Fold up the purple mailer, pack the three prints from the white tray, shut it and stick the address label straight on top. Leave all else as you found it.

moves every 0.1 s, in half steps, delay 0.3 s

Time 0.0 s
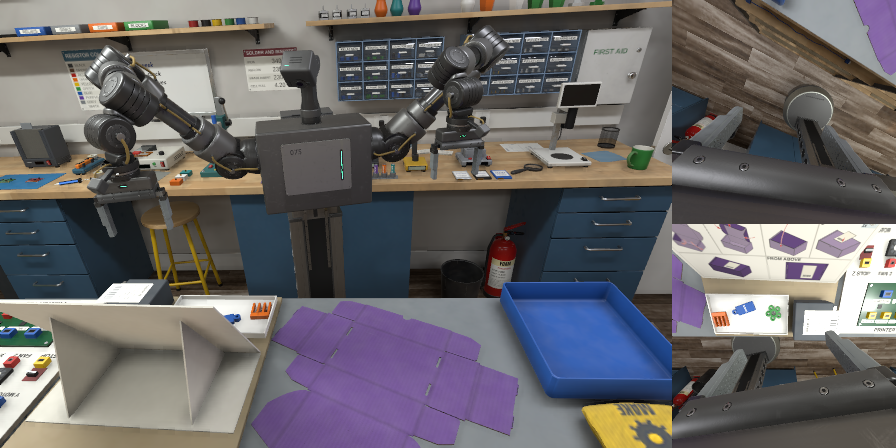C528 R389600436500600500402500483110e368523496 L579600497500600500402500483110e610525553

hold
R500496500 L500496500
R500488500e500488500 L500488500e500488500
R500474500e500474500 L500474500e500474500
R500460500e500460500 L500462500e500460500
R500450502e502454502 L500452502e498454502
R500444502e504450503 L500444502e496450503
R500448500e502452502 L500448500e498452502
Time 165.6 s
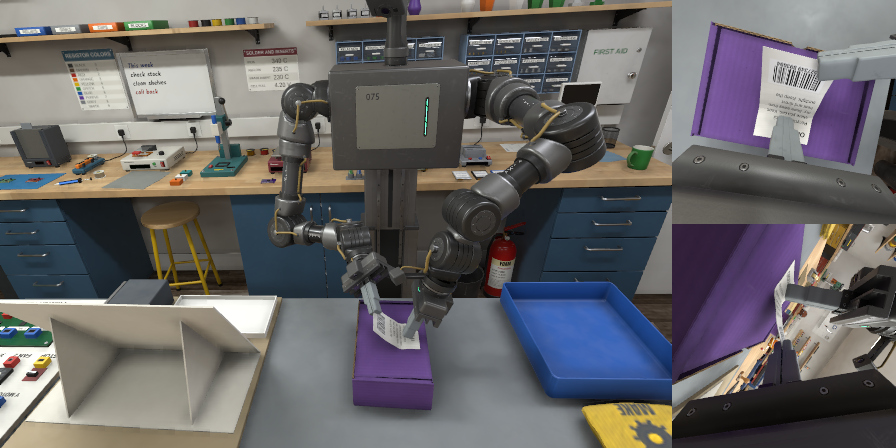C528 R516640406514525404571430492011e458642509 L532650400465594502511502599000e606554421

R498494529
R490488546
R481482555
R462476549 L502500500
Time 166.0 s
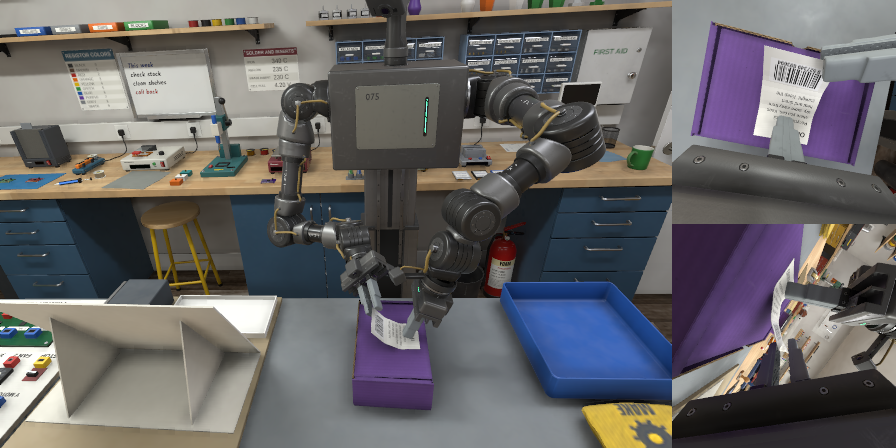C528 R515639409514525404571430492013e458643511 L532650400465594502511502599000e606554421

R437470539 L500490500
R419464529 L484486502
R413464526 L460490505
R418468521e407464510 L454502506
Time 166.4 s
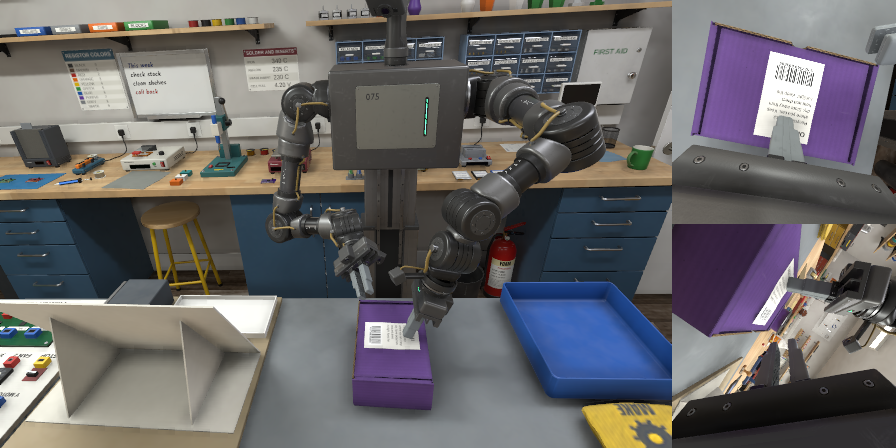C528 R508634418514525404571430492013e452643519 L533649400465594502511502599000e606553421

R434474517e418464505 L470516504
R457482510e446474503 L492520499
L502514500
L504500499
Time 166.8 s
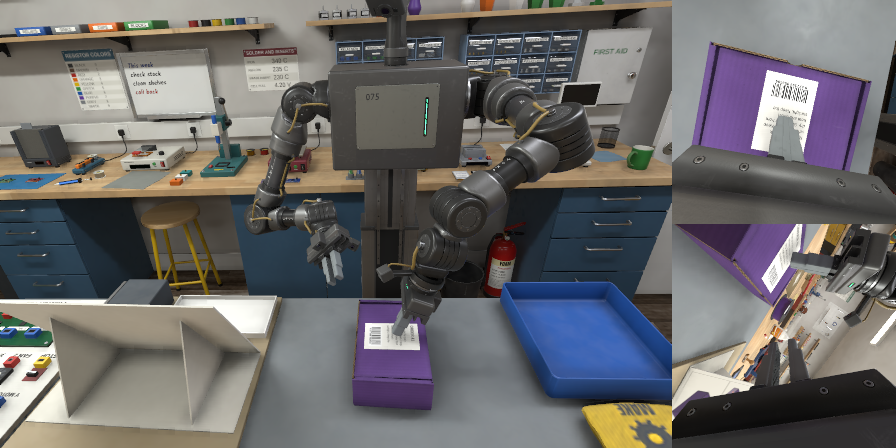C528 R492628423514525404571430492013e434636522 L525649400465594502511502599000e600554421

L502490500
L486484500
R498500500 L460488503
L455504508
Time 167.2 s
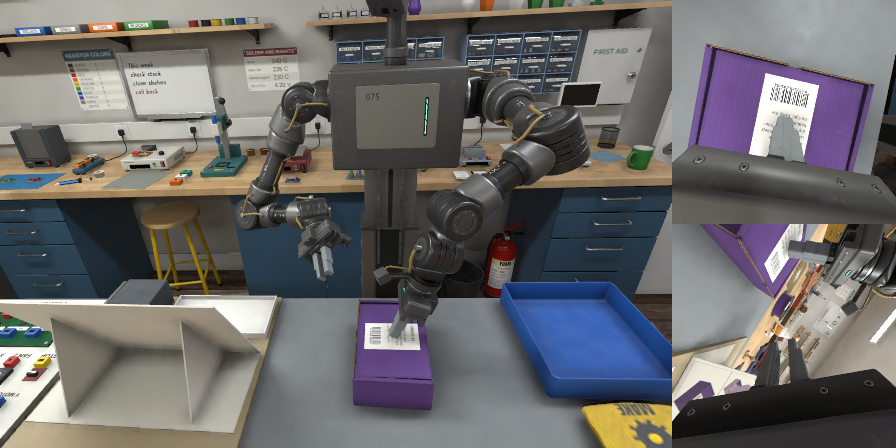C528 R490627423514525404571430492013e431635522 L525650401465594502511502599000e600555421

L471518506
L492520501
L502512498
L504502497
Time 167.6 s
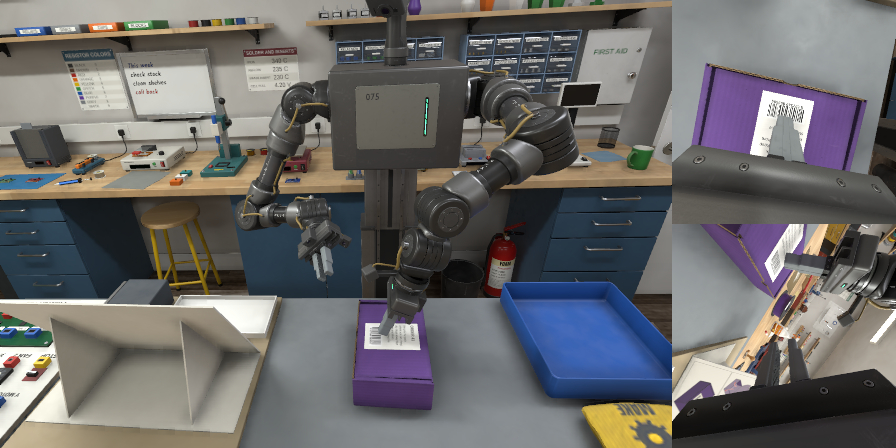C528 R489627423514525404571430492013e431635522 L518650401465594502511502599000e594556422

L500490498
L486484500e486486500
R500500500 L460488505e462490505
L457504508e457504508
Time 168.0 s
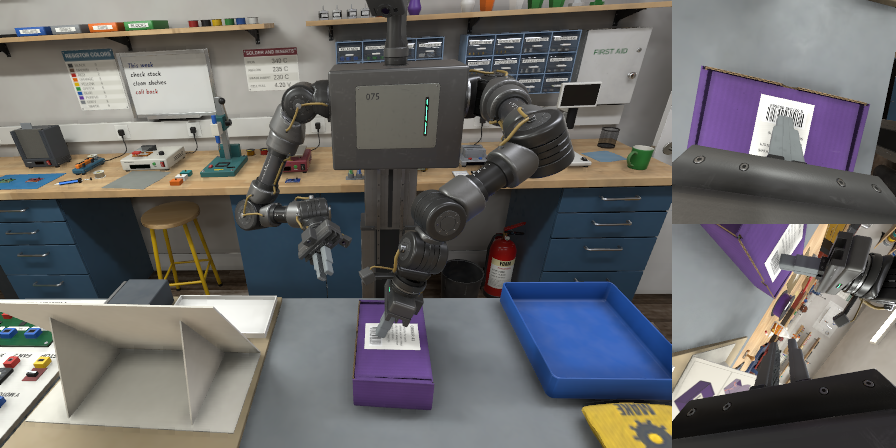C528 R490627423514525404571430492013e431635522 L518650401465594502511502599000e593556422

L473520506e469514506
L492520499e488516504
L500512498e496512501
L502498498e502500500
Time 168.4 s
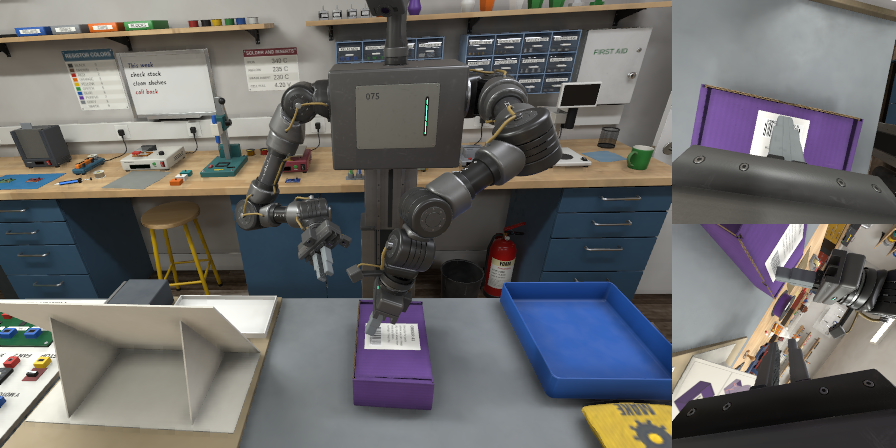C528 R490627423514525404571430492013e431635522 L511650402465594502511502599000e587556423

L502478500e506482497
L500468500
L498476500
L500492502
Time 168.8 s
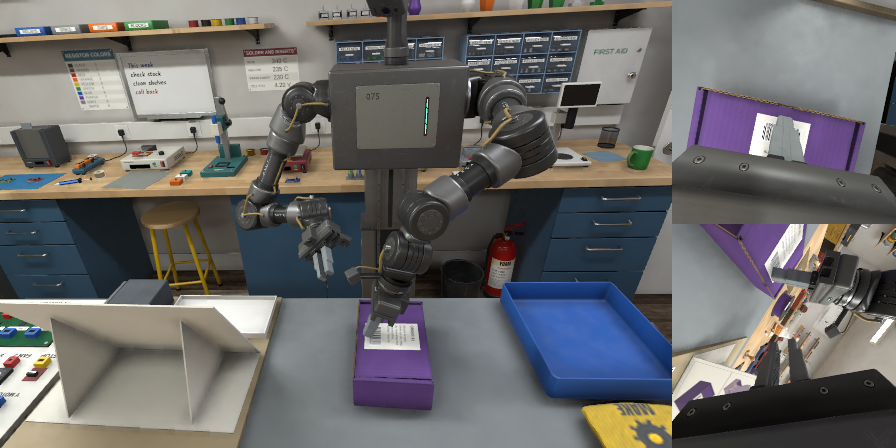C528 R490627423514525404571430492013e431635522 L512650402465594502511502599000e587556423

hold
hold
hold
hold
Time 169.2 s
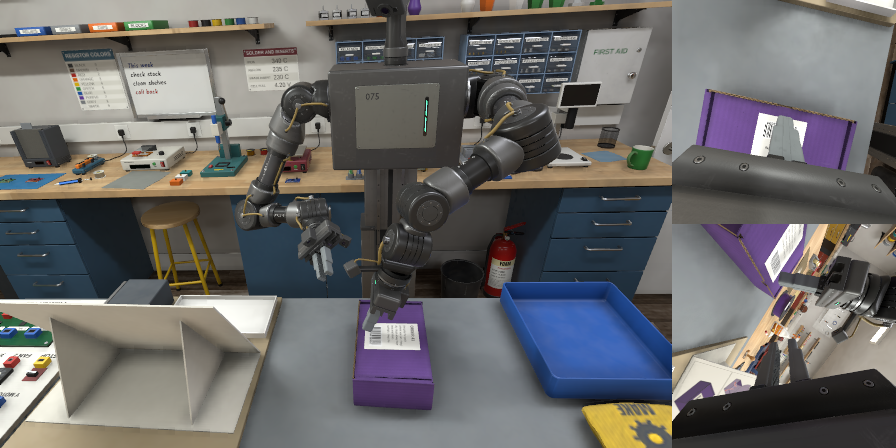C528 R490627423514525404571430492013e431634522 L511646402465594502511502599000e587553423

hold
L502500500
hold
hold
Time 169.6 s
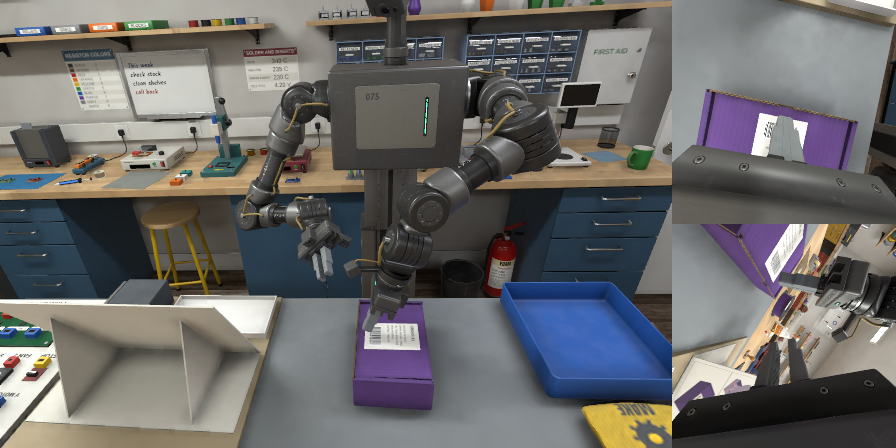C528 R490627423514525404571430492013e431634522 L511646402465594502511502599000e587553423

hold
R500500500500500500540 L506478499500500500540
R500500500500500500540 L514456500500500500540
R500498502500500500540 L536438499500500500540
R502498502500500500540 L559436502500502500540
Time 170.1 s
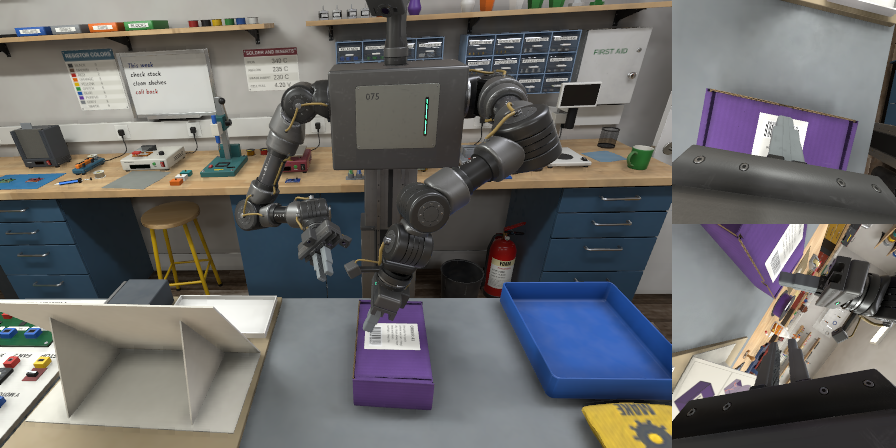C528 R490627423514525404571430492013e431634522 L512646402465594502511502599000e588553423

R502500500500500500540 L585444503500502500540e588450494
R502500500500500502530 L602458507502500500540e601458499
L610470508502500500540e607468504
R500500500500500500500 L612472507e608470510
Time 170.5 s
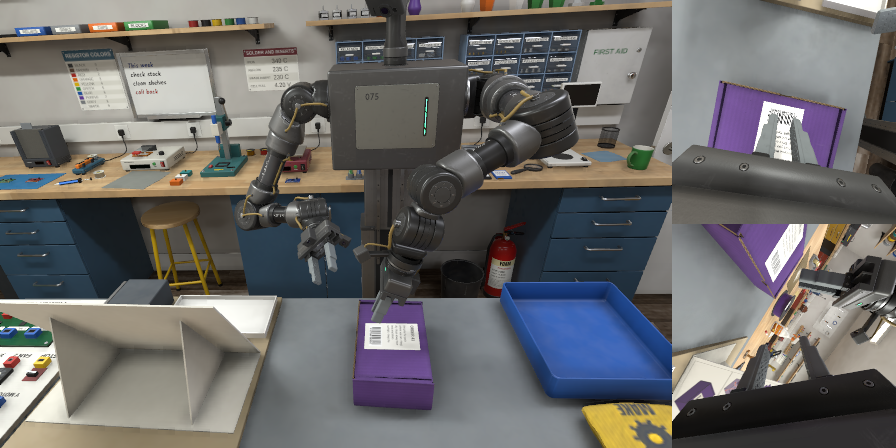C528 R490627423514525404571430492057e431634522 L520635402465594502512502599033e600543422

L612472509e605474516
L610472510e604474523
L606472508e596476528
L600474507e589476531
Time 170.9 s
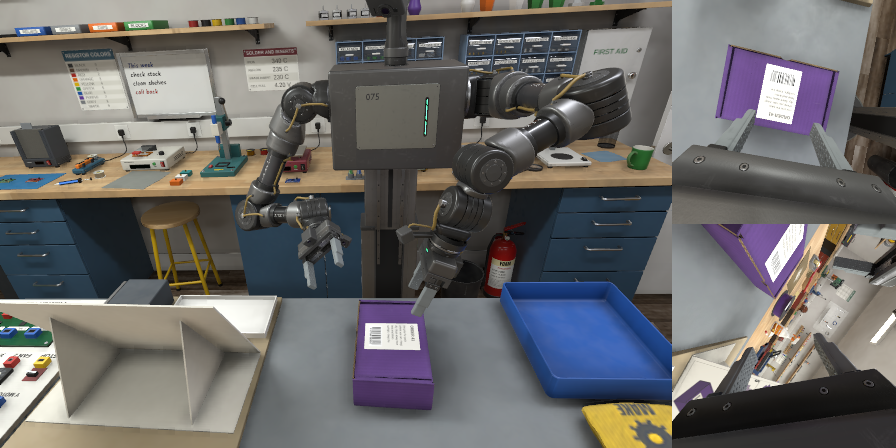C528 R490627423514525404572431492080e431634522 L542628403465594502512502599080e622537424

L580482508
L557486505
L529492502
R498500500
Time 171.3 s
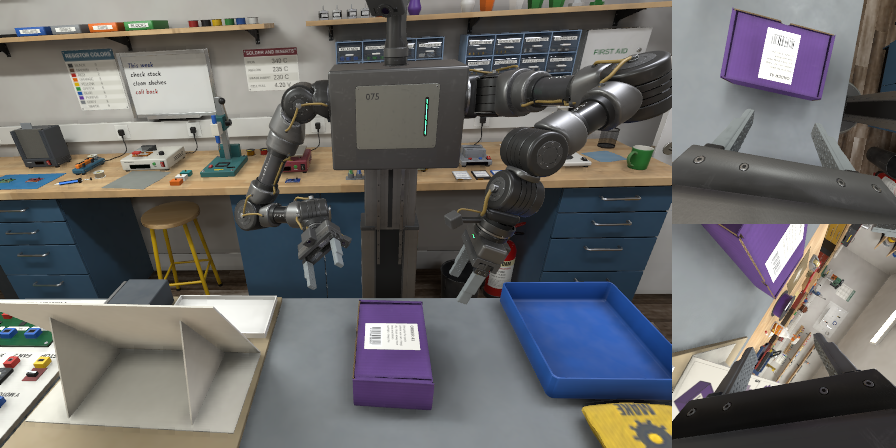C528 R490627423514525404572431492080e431635522 L562623405465594502512502599080e640533429

hold
hold
hold
hold
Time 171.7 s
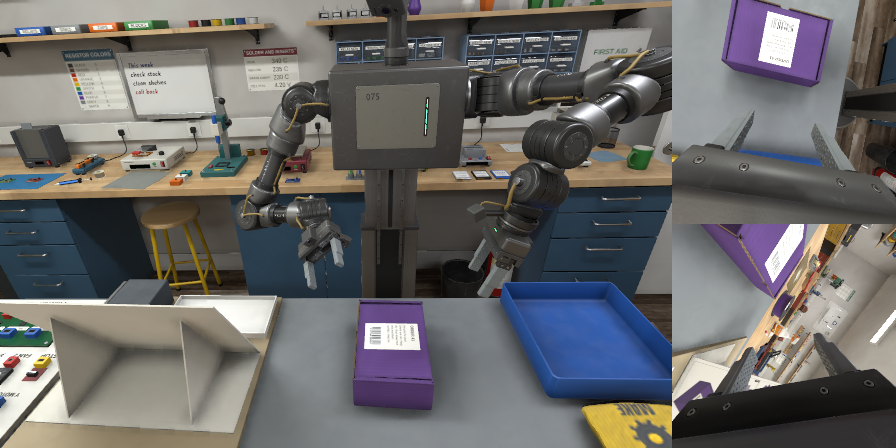C528 R490627423514525404572431492080e431635522 L568621406465594502512502599080e643532431

hold
hold
hold
R502500502
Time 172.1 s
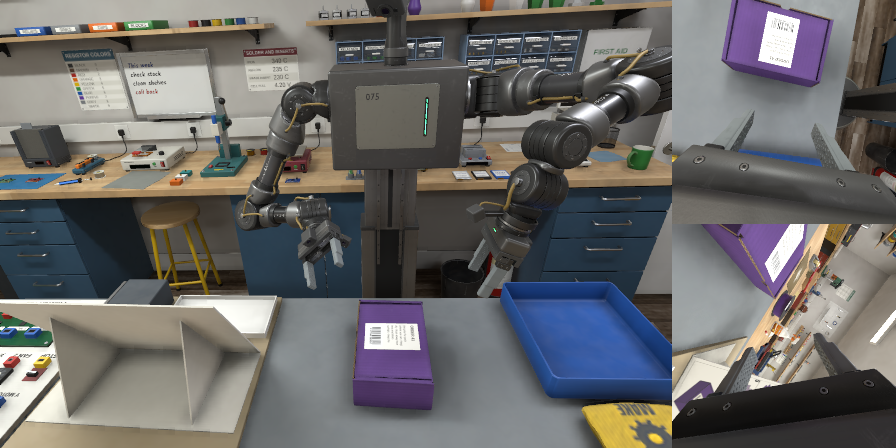C528 R490627423514525404572431492080e431635522 L568621406465594503512502599080e643532431

R502500502
hold
hold
hold
hold
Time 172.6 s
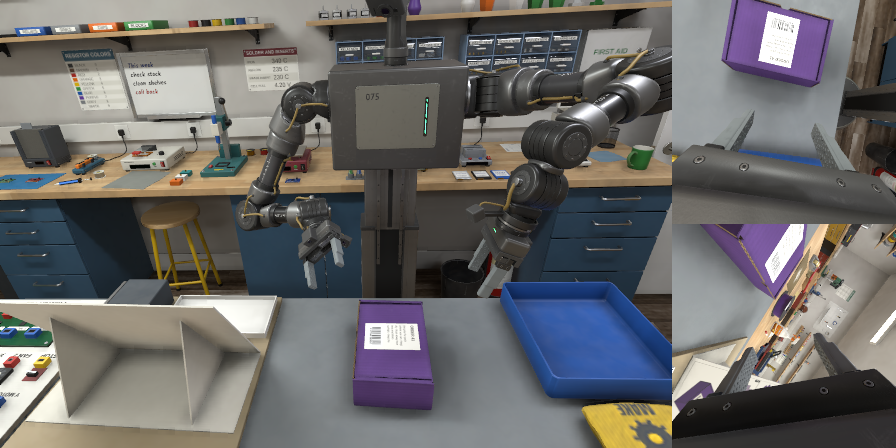C528 R490627424514525404572431492080e432635522 L568621406465594503512502599080e643532431

hold
R500500500
hold
hold
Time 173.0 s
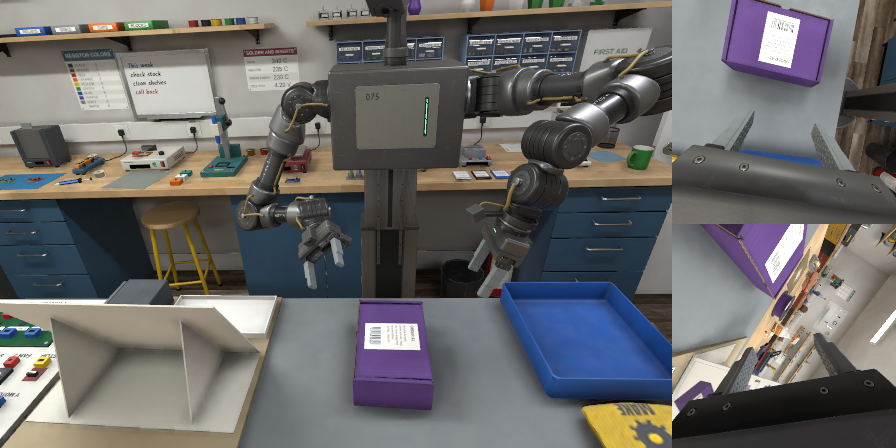C528 R490627423514525404572431492080e432635522 L568621406465594503512502599080e643532431

hold
hold
hold
hold
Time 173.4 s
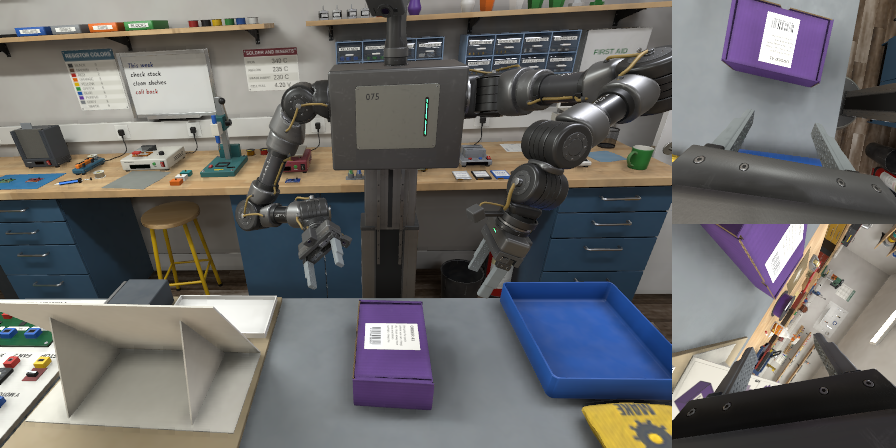C528 R490627423514525404572431492080e432635522 L568621406465594503512502599080e643532431

done
